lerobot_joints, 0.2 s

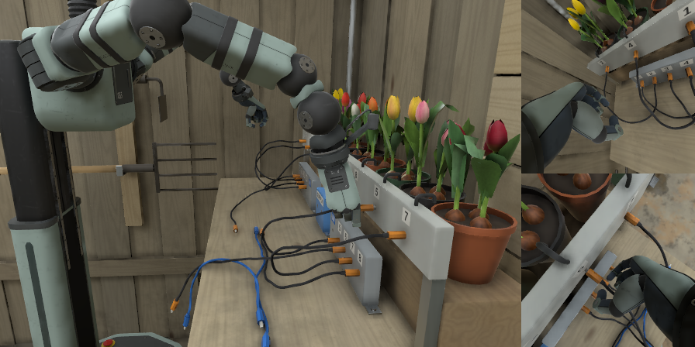R joints 108 37 39 64 41 -22 48, 633 -344 958, 35 62 -70, 3 -75 -66, 12, tips 15 22 90, 14 56 91, 5 36 57, -9 34 50. L joints 133 30 41 121 70 13 31, 483 260 1031, 0 0 -100, -77 -64 0, 12, tips 14 -22 90, 14 -57 91, 6 -37 63, -8 -34 55. Torso joints 799. Base. Camera 429 -961 1198, 5 96 -26, 100 -6 -1
{"right_j1.pos": 108.4, "right_j2.pos": 37.2, "right_j3.pos": 38.9, "right_j4.pos": 64.1, "right_j5.pos": 41.1, "right_j6.pos": -22.2, "right_j7.pos": 48.4, "right_grip.pos": 15, "right_thumb_x.pos": 14.6, "right_thumb_y.pos": 21.7, "right_thumb_z.pos": 90.5, "right_index_x.pos": 14.4, "right_index_y.pos": 55.8, "right_index_z.pos": 91.4, "right_middle_x.pos": 5.4, "right_middle_y.pos": 36.4, "right_middle_z.pos": 57.1, "right_ring_x.pos": -8.5, "right_ring_y.pos": 34.2, "right_ring_z.pos": 50.4, "left_j1.pos": 132.6, "left_j2.pos": 29.7, "left_j3.pos": 40.7, "left_j4.pos": 120.8, "left_j5.pos": 69.9, "left_j6.pos": 12.9, "left_j7.pos": 30.7, "left_grip.pos": 15, "left_thumb_x.pos": 13.9, "left_thumb_y.pos": -22.3, "left_thumb_z.pos": 90.3, "left_index_x.pos": 14.2, "left_index_y.pos": -57.2, "left_index_z.pos": 91.3, "left_middle_x.pos": 5.6, "left_middle_y.pos": -36.7, "left_middle_z.pos": 62.7, "left_ring_x.pos": -8.3, "left_ring_y.pos": -33.5, "left_ring_z.pos": 55.1, "t1.pos": 799.1, "forward.pos": 0.0, "left.pos": 0.0, "turn_left.pos": 0.0}

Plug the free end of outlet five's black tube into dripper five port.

{"right_j1.pos": 108.4, "right_j2.pos": 37.1, "right_j3.pos": 38.9, "right_j4.pos": 64.0, "right_j5.pos": 41.1, "right_j6.pos": -22.4, "right_j7.pos": 48.4, "right_grip.pos": 13, "right_thumb_x.pos": 14.4, "right_thumb_y.pos": 23.0, "right_thumb_z.pos": 90.1, "right_index_x.pos": 14.1, "right_index_y.pos": 55.4, "right_index_z.pos": 91.3, "right_middle_x.pos": 5.4, "right_middle_y.pos": 36.5, "right_middle_z.pos": 61.5, "right_ring_x.pos": -8.6, "right_ring_y.pos": 33.9, "right_ring_z.pos": 54.8, "left_j1.pos": 132.5, "left_j2.pos": 29.7, "left_j3.pos": 40.7, "left_j4.pos": 120.6, "left_j5.pos": 69.9, "left_j6.pos": 12.9, "left_j7.pos": 30.6, "left_grip.pos": 15, "left_thumb_x.pos": 13.8, "left_thumb_y.pos": -22.4, "left_thumb_z.pos": 90.3, "left_index_x.pos": 14.5, "left_index_y.pos": -57.7, "left_index_z.pos": 91.3, "left_middle_x.pos": 5.6, "left_middle_y.pos": -36.7, "left_middle_z.pos": 62.8, "left_ring_x.pos": -8.3, "left_ring_y.pos": -33.8, "left_ring_z.pos": 55.0, "t1.pos": 799.1, "forward.pos": -0.2, "left.pos": 0.0, "turn_left.pos": 0.0}
